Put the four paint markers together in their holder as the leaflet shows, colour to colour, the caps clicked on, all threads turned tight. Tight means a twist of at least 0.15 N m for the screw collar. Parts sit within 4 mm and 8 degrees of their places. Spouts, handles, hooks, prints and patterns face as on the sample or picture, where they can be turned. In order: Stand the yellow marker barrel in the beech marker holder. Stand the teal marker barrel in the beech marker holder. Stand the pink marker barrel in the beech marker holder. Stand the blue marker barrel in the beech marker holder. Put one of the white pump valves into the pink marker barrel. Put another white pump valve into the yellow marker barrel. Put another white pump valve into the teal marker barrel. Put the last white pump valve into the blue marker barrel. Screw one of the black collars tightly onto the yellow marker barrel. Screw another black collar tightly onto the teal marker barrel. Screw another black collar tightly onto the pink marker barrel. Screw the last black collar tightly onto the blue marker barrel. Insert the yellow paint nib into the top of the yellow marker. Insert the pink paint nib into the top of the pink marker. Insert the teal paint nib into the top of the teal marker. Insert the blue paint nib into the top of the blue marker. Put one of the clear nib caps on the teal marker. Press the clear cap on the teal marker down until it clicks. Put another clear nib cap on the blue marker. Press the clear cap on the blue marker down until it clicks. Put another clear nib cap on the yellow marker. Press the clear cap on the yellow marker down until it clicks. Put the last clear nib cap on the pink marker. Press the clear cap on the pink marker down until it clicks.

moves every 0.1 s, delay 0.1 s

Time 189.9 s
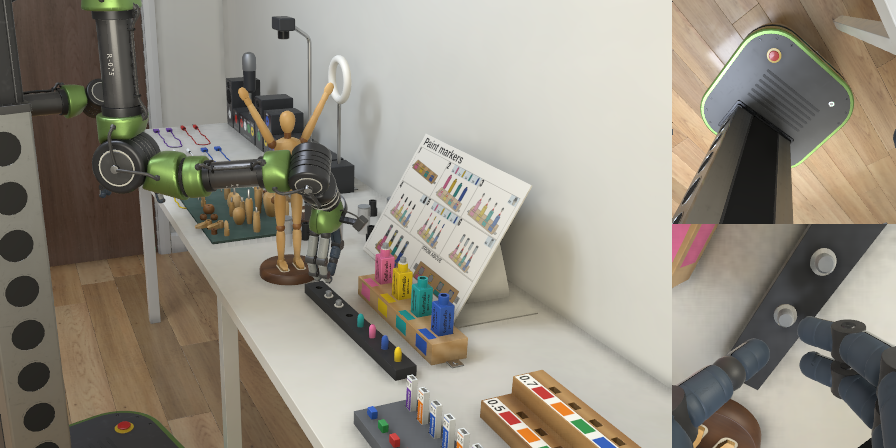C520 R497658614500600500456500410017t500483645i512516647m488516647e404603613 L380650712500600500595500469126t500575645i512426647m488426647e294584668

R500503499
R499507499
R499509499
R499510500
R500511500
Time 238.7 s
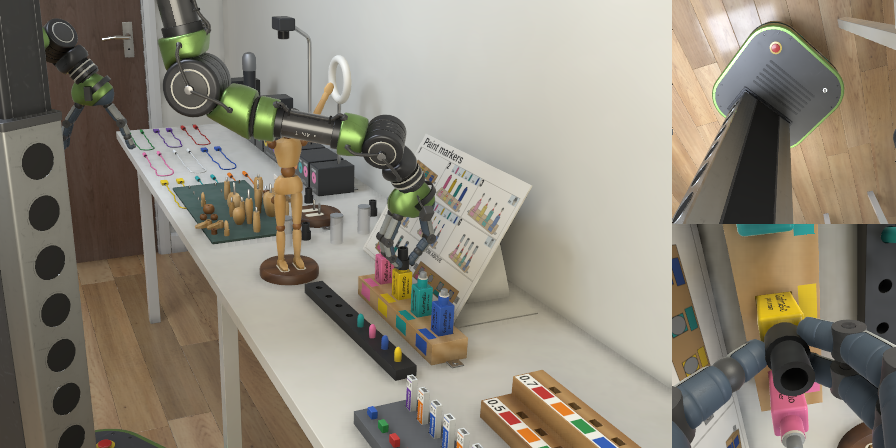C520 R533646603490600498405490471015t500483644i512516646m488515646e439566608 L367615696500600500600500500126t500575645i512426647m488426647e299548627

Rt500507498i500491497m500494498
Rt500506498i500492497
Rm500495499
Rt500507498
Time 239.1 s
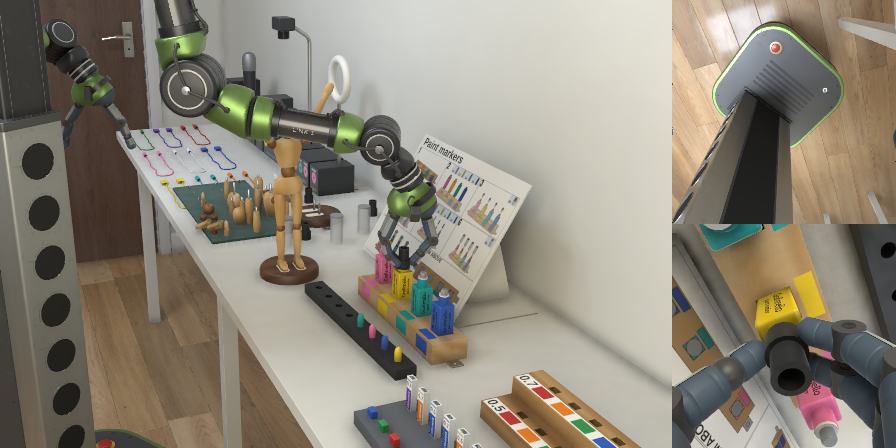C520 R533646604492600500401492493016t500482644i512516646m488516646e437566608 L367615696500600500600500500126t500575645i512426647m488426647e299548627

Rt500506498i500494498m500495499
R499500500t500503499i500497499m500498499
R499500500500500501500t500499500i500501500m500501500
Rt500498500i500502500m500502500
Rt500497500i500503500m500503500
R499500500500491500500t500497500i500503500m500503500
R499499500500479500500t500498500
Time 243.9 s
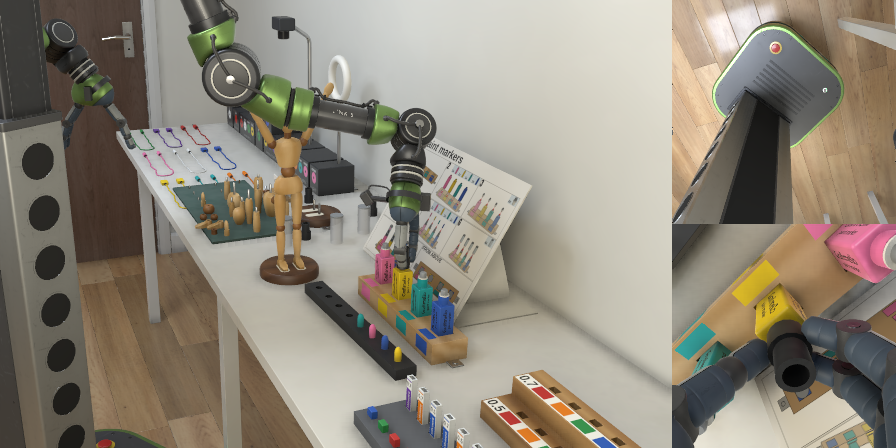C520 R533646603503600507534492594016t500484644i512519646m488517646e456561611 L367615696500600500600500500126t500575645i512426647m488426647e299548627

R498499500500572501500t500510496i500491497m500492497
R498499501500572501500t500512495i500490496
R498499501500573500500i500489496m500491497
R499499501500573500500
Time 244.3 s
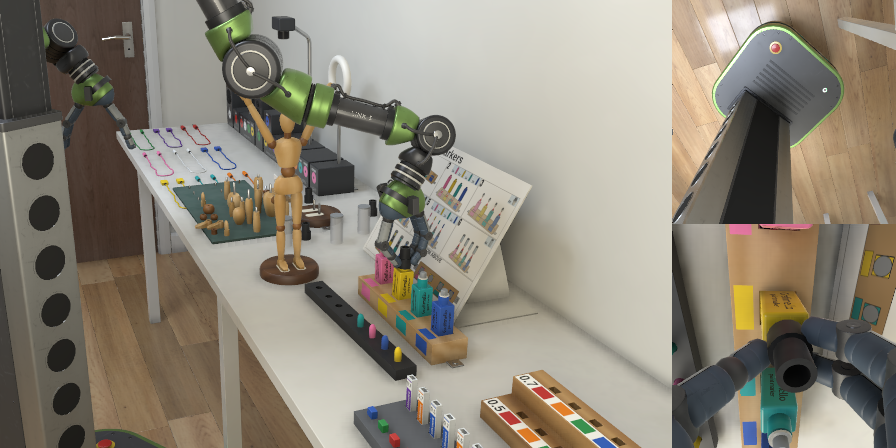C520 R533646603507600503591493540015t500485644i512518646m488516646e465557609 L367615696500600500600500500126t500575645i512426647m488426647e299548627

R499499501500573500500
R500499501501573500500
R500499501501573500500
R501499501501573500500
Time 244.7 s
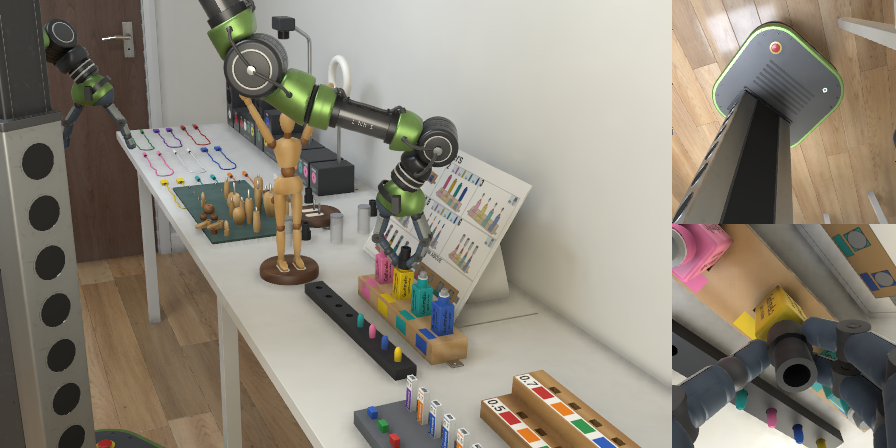C520 R533646604507600496592492461015t500485644i512518646m488516646e465557606 L367615696500600500600500500126t500575645i512426647m488426647e299548627

R501499501501573500500
R501499501501573500500t500507498i500492498m500495499
R500499501500573500500t500509497i500491497m500494498
R500499500500572500500t500508497
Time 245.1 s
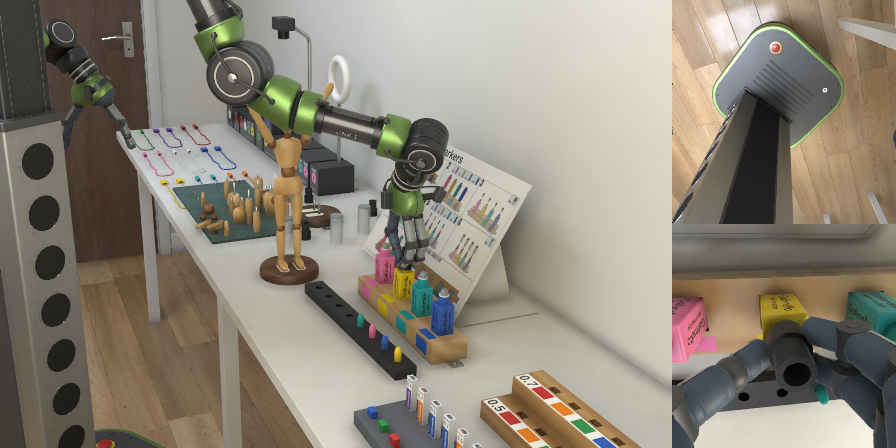C520 R533646604501600493526493404016t500485644i512518646m488516646e455561604 L367615696500600500600500500126t500575645i512426647m488426647e299548627

R500500500500572499500t500509497i500492497
R500499499500572499500t500510497i500491497m500493498
R500499499500573499500t500512495i500490496m500492497
R500499499500571499500t500513495i500489496
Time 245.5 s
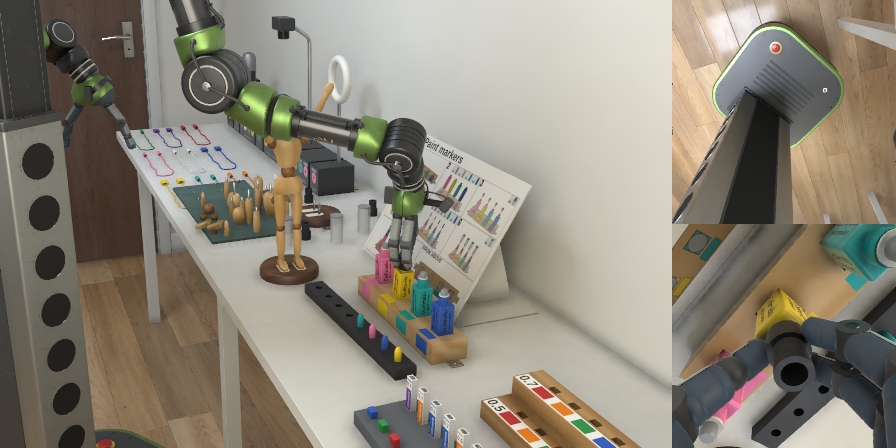C520 R533646604496600493457492410016t500484645i512518646m488516646e447564605 L367615696500600500600500500126t500575645i512426647m488426647e299548627

R500499499500568498500t500511496i500490497m500493498
R500499499500559498500i500491497
R500499500500549498500t500508497i500493497m500495498
R501499500500533499500
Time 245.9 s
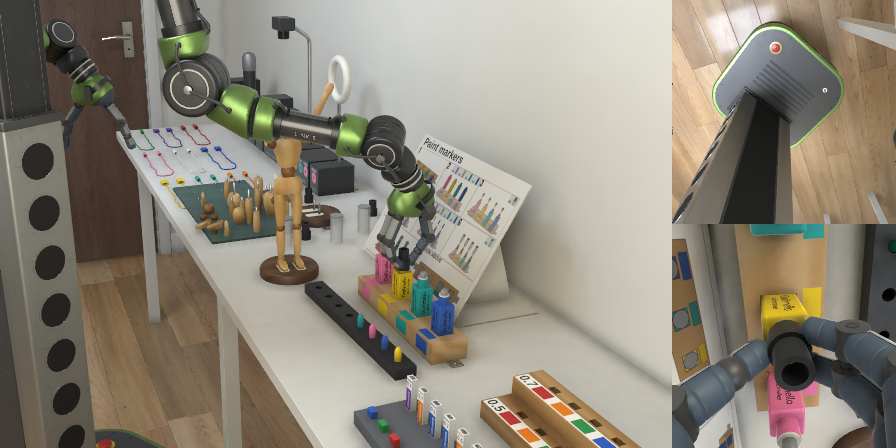C520 R533646603492600498407492465015t500485645i512518646m488516646e439566608 L367615696500600500600500500126t500575645i512426647m488426647e299548627

R501499501500518499500i500492497
hold
hold
R499499500
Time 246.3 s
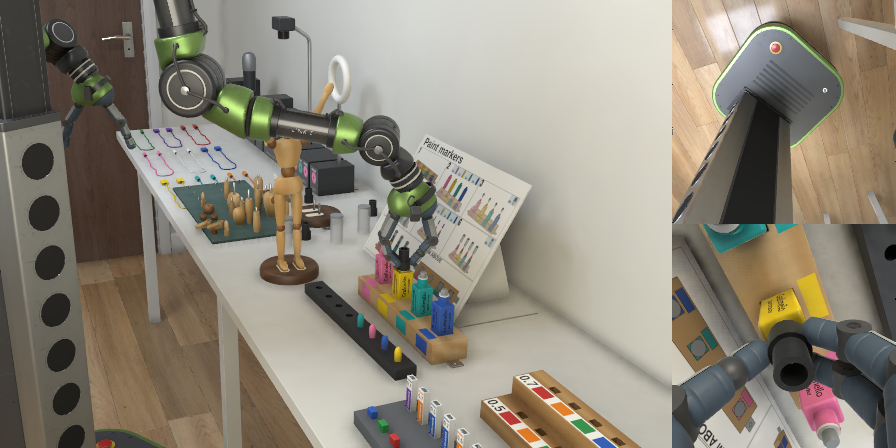C520 R534646603493600500400493493016t500485645i512518646m488516646e437566608 L367615696500600500600500500126t500575645i512426647m488426647e299548627

hold
Rt500505499i500495499m500497499
Rt500501500i500499500m500499500
Rt500499500i500501500m500501500
Rt500498500i500502500m500502500
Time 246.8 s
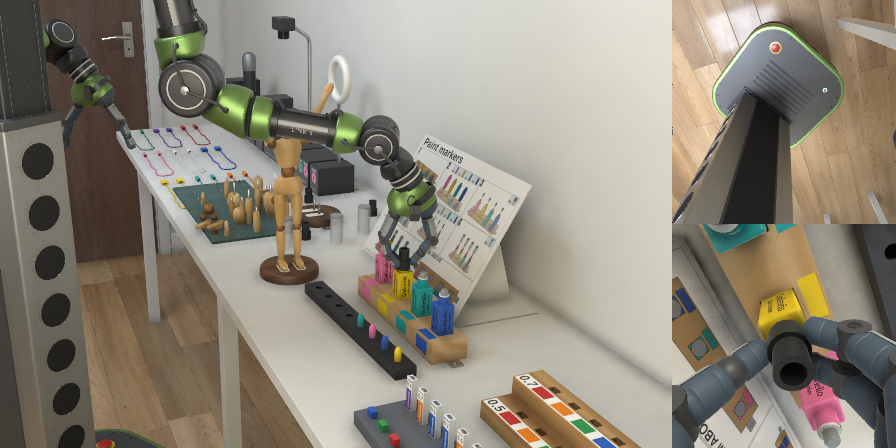C520 R534646603493600500400493493019t500483645i512520646m488518646e437566608 L367615696500600500600500500126t500575645i512426647m488426647e299548627

R499499500500496500500t500497500i500504500m500504500
R499499500500486500500
R498499501500472500500i500502500m500502500
R498500501500456500500i500499500
R498500501500443500500t500498500
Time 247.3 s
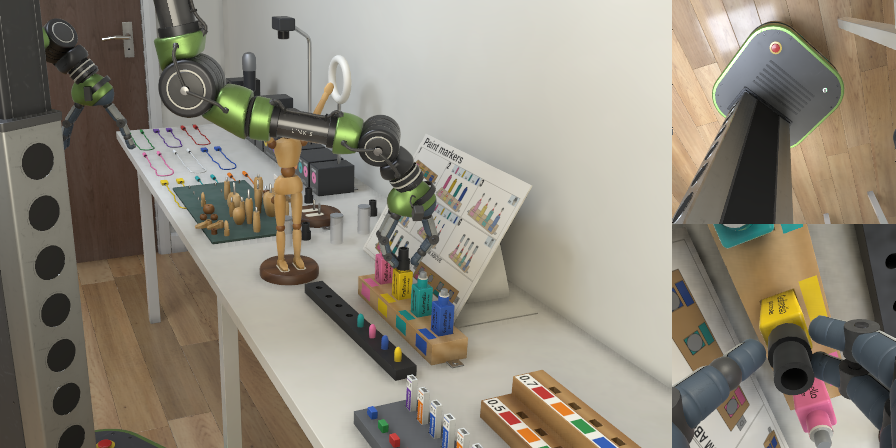C520 R534646603493600499402493481024t500480645i512523646m488521646e437566608 L367615696500600500600500500126t500575645i512426647m488426647e299548627

R499499501500435500500t500497500i500499500m500501500
R500499501501430500500
R500499501501428500500
R500499501501427500500t500499500i500501500m500501500
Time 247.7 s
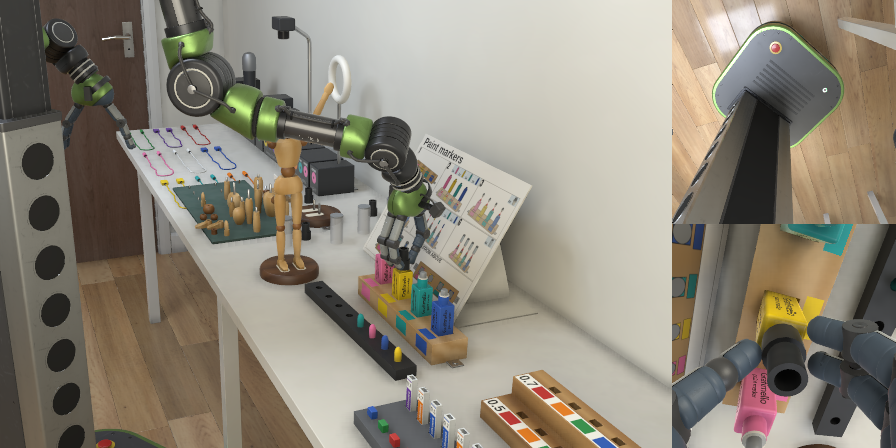C520 R533646604495600494435492425027t500478645i512522646m488521646e443565606 L367615696500600500600500500126t500575645i512426647m488426647e299548627

R499499501501427500500t500499500
R498498501501427500500t500499500
R497499501501427500500
R497499500501427501500
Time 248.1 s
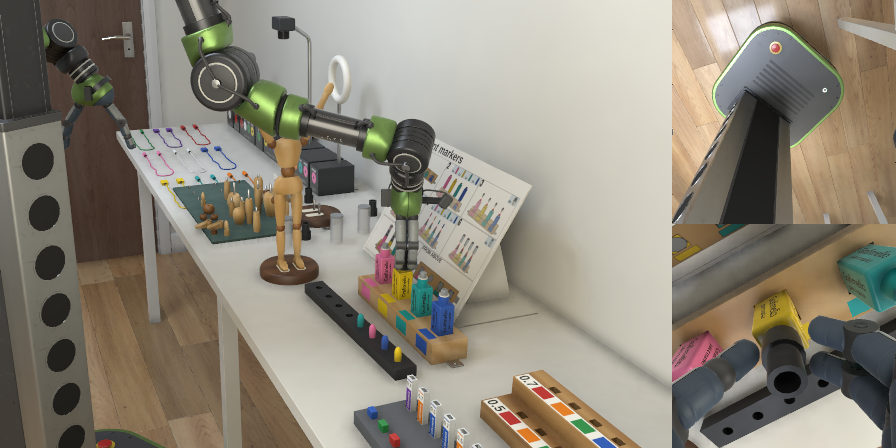C520 R533646604501600492510492401029t500477645i512523646m488522646e454562604 L367615696500600500600500500126t500575645i512426647m488426647e299548627

R498499500500428501500
R498498499500428501500
R498498500500428501500
R498498499500427501500
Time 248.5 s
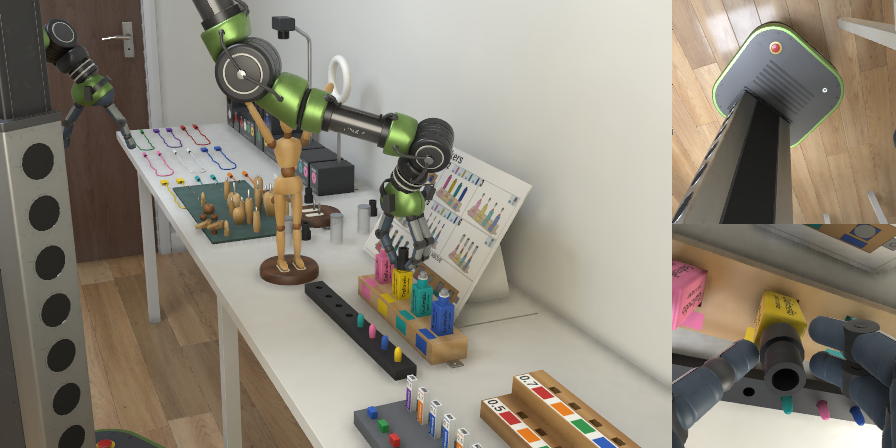C520 R533646603506600495579492439029t500476645i512523646m488522646e463558605 L367615696500600500600500500126t500575645i512426647m488426647e299548627

R498499499500427501500
R498499499500427501500
R499499499500428501500m500501500
R499499499499427501500
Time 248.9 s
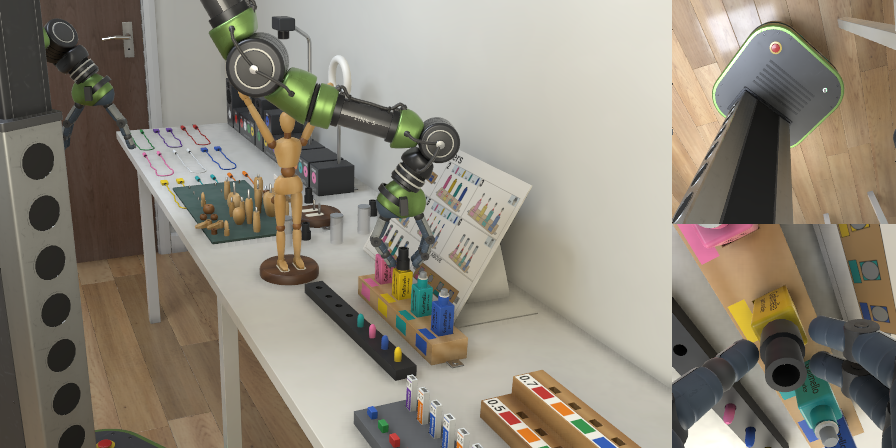C520 R533646603508600501599492515029t500476645i512523646m488522646e466557608 L367615696500600500600500500126t500575645i512426647m488426647e299548627

R500498499499427500500
R499498499499427500500
R499498499499427500500
R499499499499430500500
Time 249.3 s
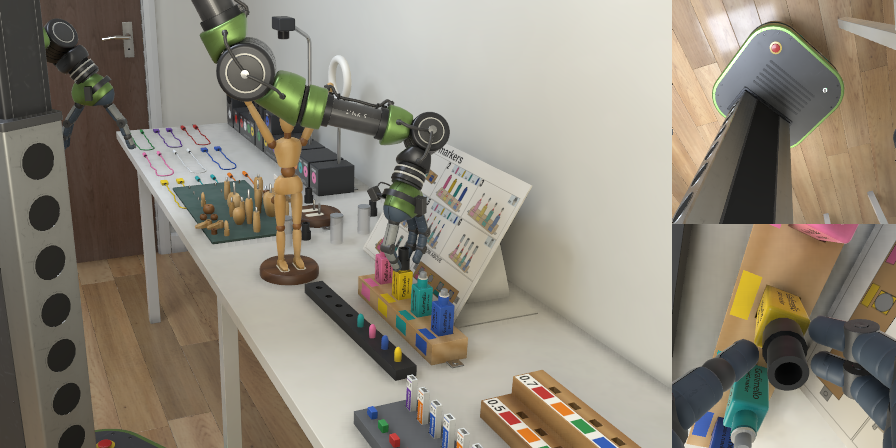C520 R533646603504600506557492582029t500476645i512523646m488523646e460560611 L367615696499600500600501500126t500575645i512426647m488426647e299548627

R499499499499440500500
R499499500499453500500
R499499500499471500500
hold
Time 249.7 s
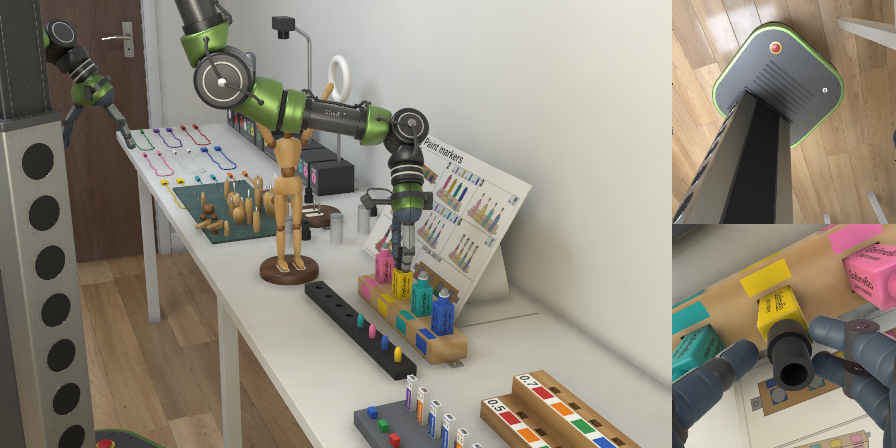C520 R533646603499600507490493599029t500476645i512523646m488523646e450563611 L367615696500600500600500500126t500575645i512426647m488426647e299548627

hold
hold
hold
Rt500505500i500496500m500496500
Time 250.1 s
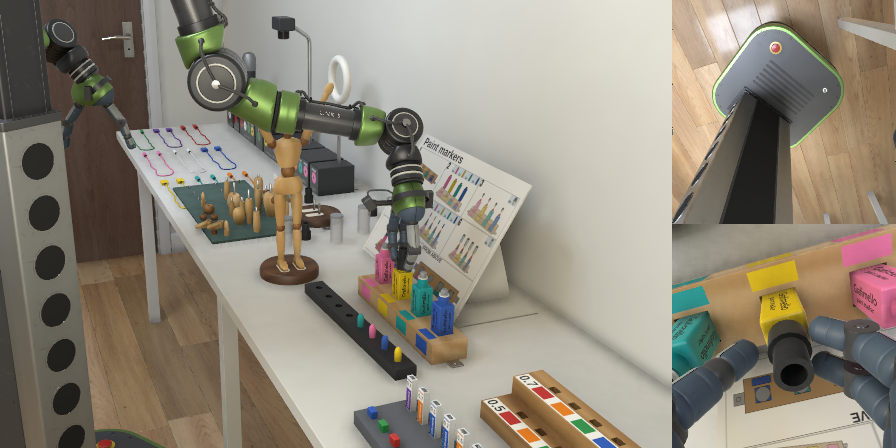C520 R533646603498600506478494597029t500476645i512523646m488523646e448564611 L367615696500600500600500500126t500575645i512426647m488426647e299548627

hold
Ri500496500
R499500500501502500500t500505500i500496500m500496500
R499500500501511500500i500496500
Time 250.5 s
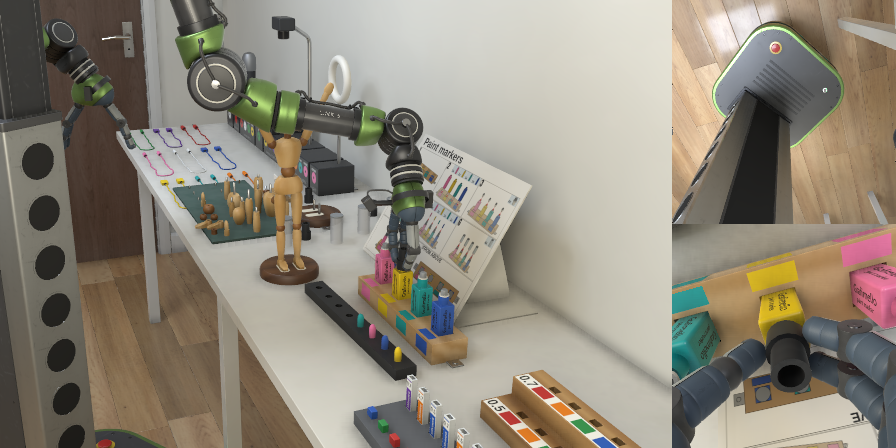C520 R533646603498600506478494597021t500481645i512519646m488519646e448564611 L367615696500600500600500500126t500575645i512426647m488426647e299548627

R499500500500524499500t500499500i500501500m500496500
R498499500500542500500t500502499i500498499m500499500
R498499500500557500500t500508497i500494498m500496498
R498499500500567500500t500514495i500490497m500492497
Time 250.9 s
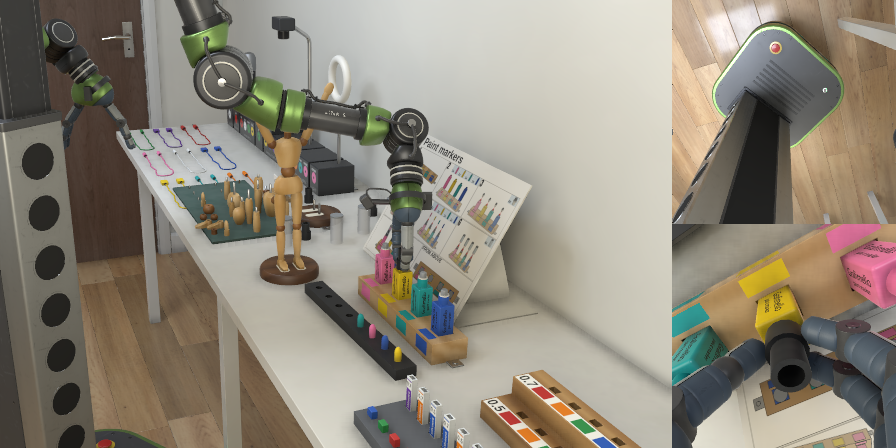C520 R533646603502600507516493598018t500483645i512518646m488517646e453562611 L367615696500600500600500500126t500575645i512426647m488426647e299548627

R498499500500571500500t500511496i500491498m500493498
R498499500500572501500i500491497
R498499501500572501500t500511496i500490497m500493498
R498499501500573501500t500512495i500488496m500491497
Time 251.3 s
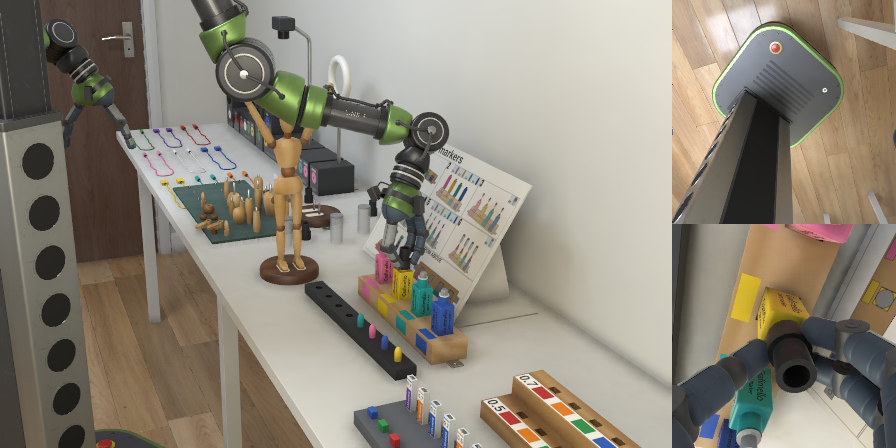C520 R533646603506600505575492566016t500484645i512518646m488516646e461559611 L367615696500600500600500500126t500575645i512426647m488426647e299548627

R498499501500573501500t500513495
R499499501500573501500
R499499501500572501500
R500499501500573500500
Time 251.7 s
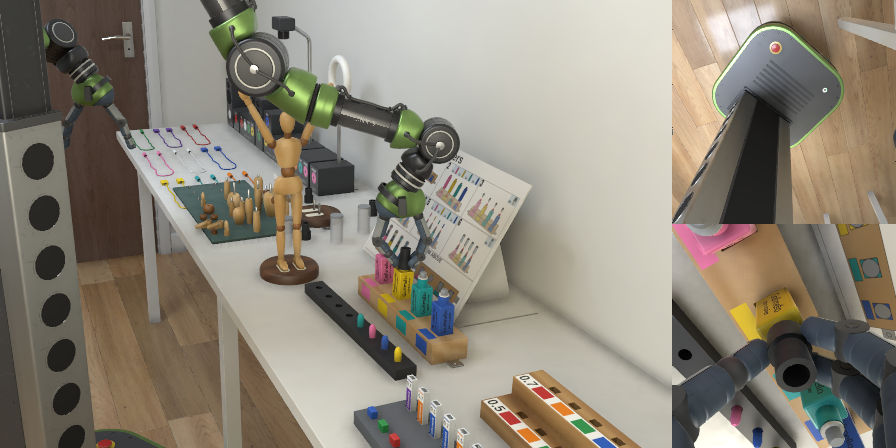C520 R533646604507600498598493481015t500485645i512518646m488516646e466556607 L367615696500600500600500500126t500575645i512426647m488426647e299548627

R500499501500573500500
R500499501501573500500
R500499501501573500500
R500500501501573499500t500508497i500491497m500495498
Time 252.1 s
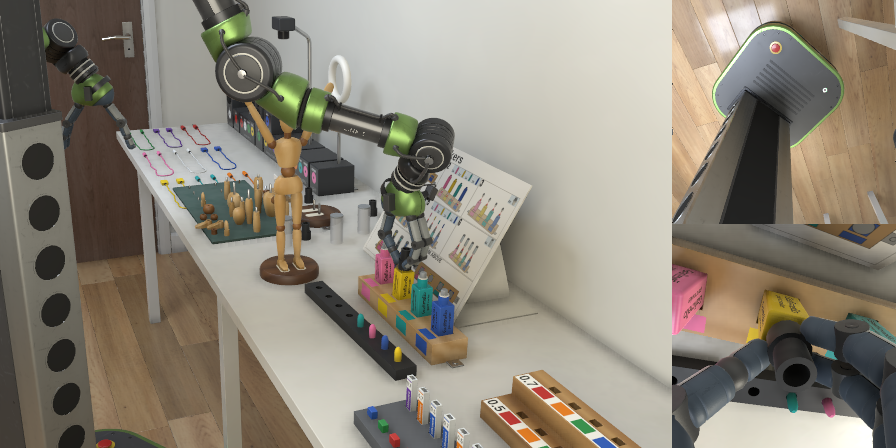C520 R533646604503600494553493416015t500485645i512518646m488516646e461559604 L367615696500600500600500500126t500575645i512426647m488426647e299548627

R500500501500573500500
R500499500500573500500t500509497m500494498
R500499500500573500500t500511496i500490496m500493497
R500500499500572499500t500512495i500489496m500492497
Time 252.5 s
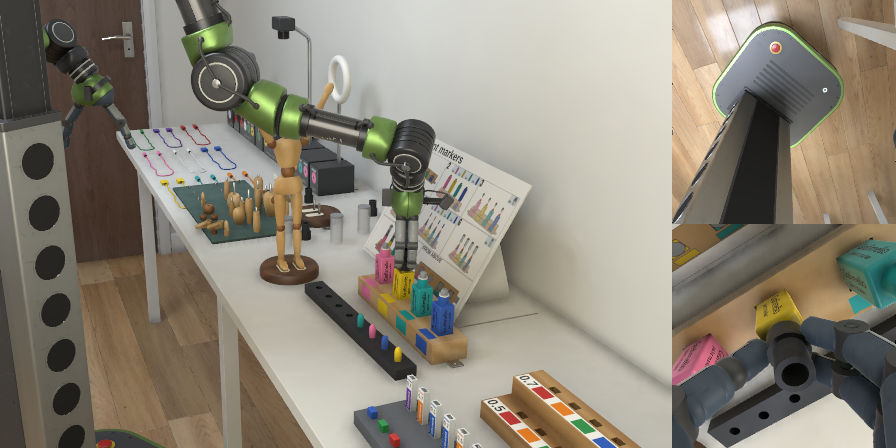C520 R533646604498600492485492401016t500484645i512518646m488516646e452562604 L367615696500600500600500500126t500575645i512426647m488426647e299548627

R500500499500572499500t500513495i500488496m500491497
R500499499500570498500m500492497
R500499499500568498500
R501499500500560498500t500512496i500489497m500493498
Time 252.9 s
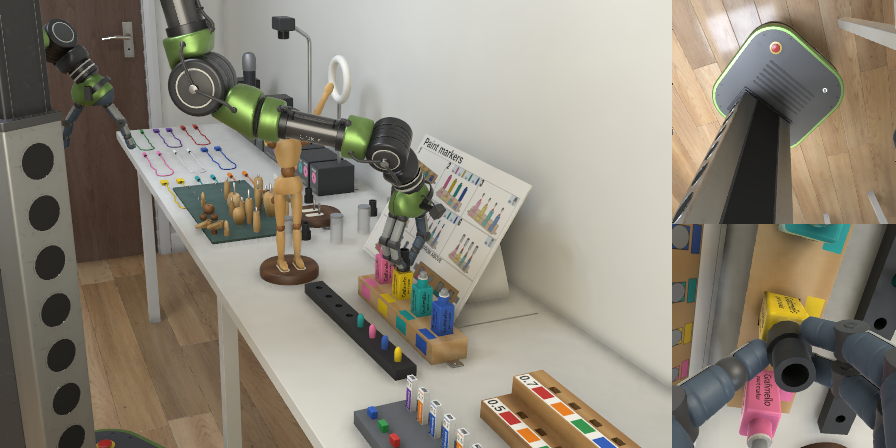C520 R533647603493600496419492442015t500484645i512517646m488516645e442565607 L367615696500600500600500500126t500575645i512426647m488426647e299548627

R501499500500549498500t500508497i500492497m500495498
R501499501500533498500
Ri500491497
hold
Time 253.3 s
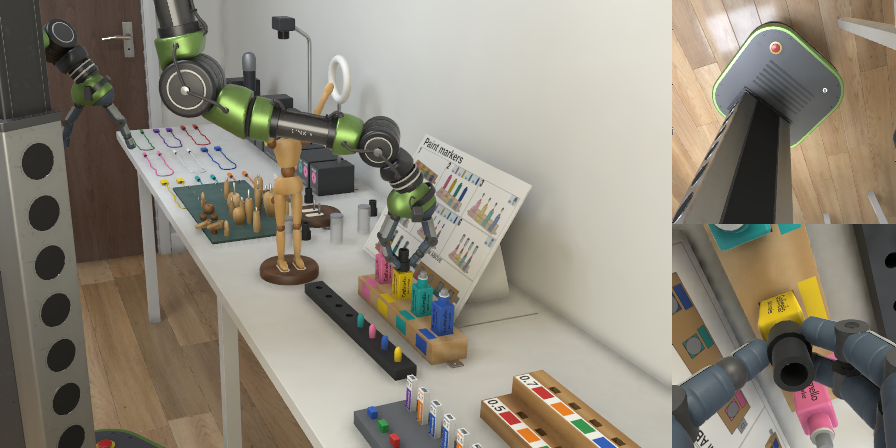C520 R534647603493600499401493490016t500484645i512518646m488516646e437566608 L367615696500600500600500500126t500575645i512426647m488426647e299548627

R500499500500502500500
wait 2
Rt500505498i500495498m500497499
R499499500t500501500i500499500m500499500
Rt500499500i500501500m500501500
R499499500500498500500t500498500i500502500m500503500
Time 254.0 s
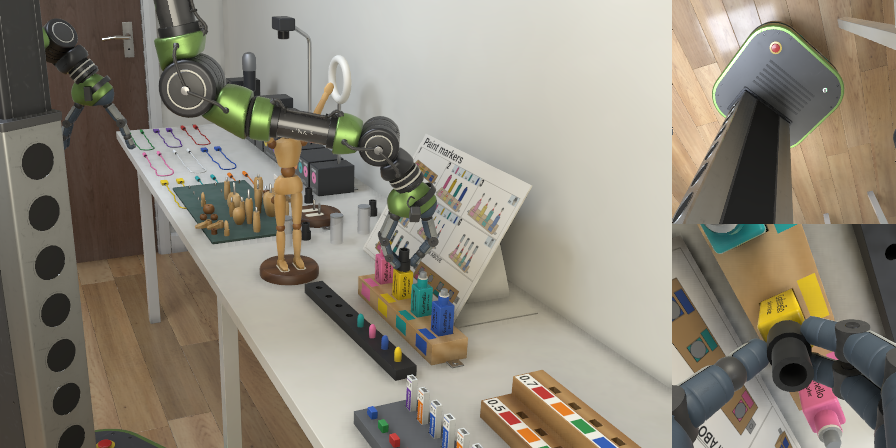C520 R534646603493600500400493493017t500483645i512519647m488517646e437566608 L367615696500600500600500500126t500575645i512426647m488426647e299548627

R499499500500488500500t500497500i500504500m500504500
R499499500500475500500t500497500m500504500
R498500501500459500500m500502500
R498500501500446500500t500498500
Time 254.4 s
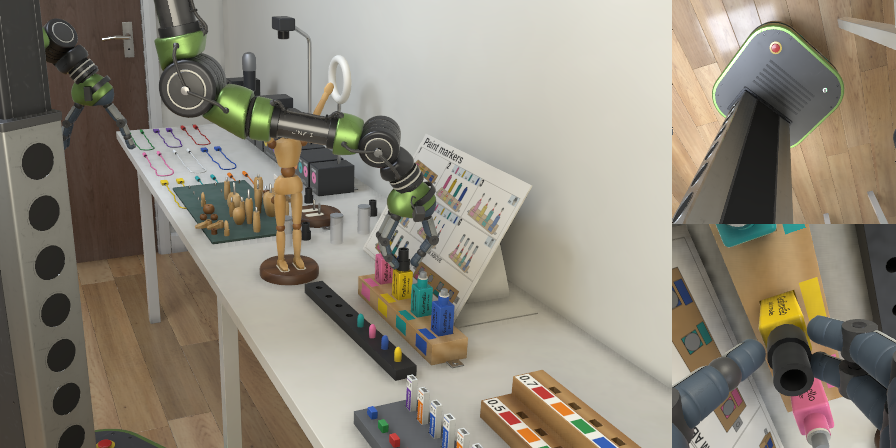C520 R533646603493600498404493472025t500480645i512522647m488521646e438566608 L367615696500600500600500500126t500575645i512426647m488426647e299548627

R499500501501436500500t500497500m500501500
R499499501501429500500
R500498501501425500500
R499499501501423500500t500499500m500501501
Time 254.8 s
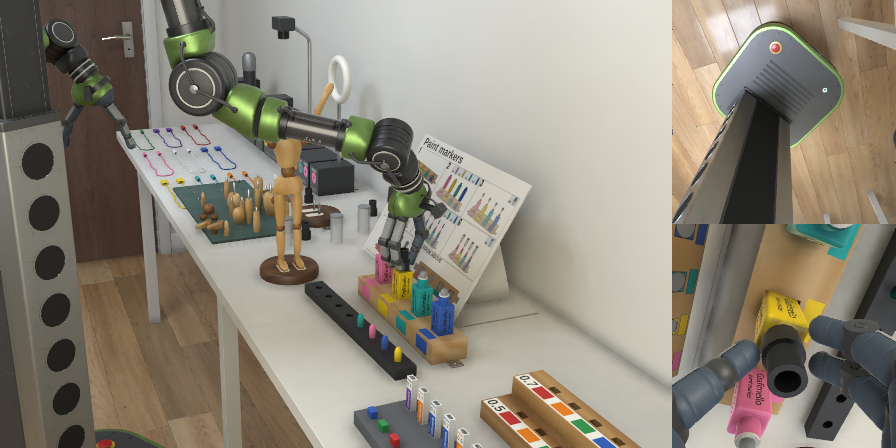C520 R533647604495600494440492420028t500477645i512523647m488522646e443565606 L367615696500600500600500500126t500575645i512426647m488426647e299548627

R499499501501423500500
R499499501501423500500
R498498501501423500500
R498498500501423501500
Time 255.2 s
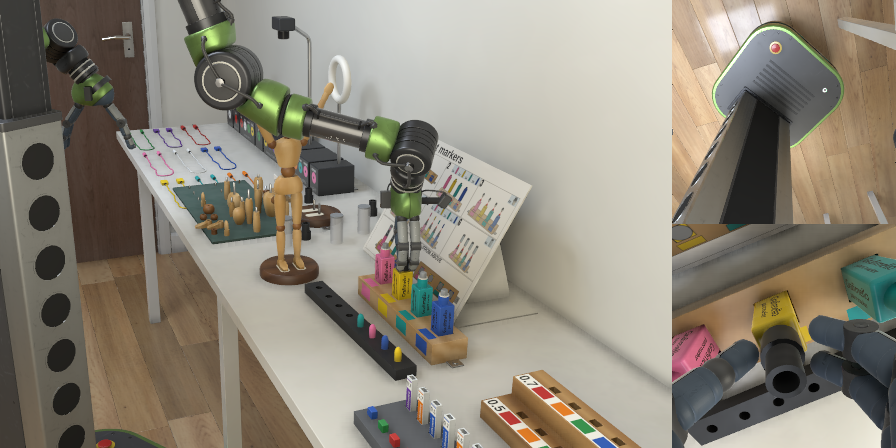C520 R533647604502600492521492403029t500476645i512523647m488523647e454562604 L367615696500600500600500500126t500575645i512426647m488426647e299548627

R497498500500423501500
R497499499500424501500
R497499500500424501500
R498499499500424501500
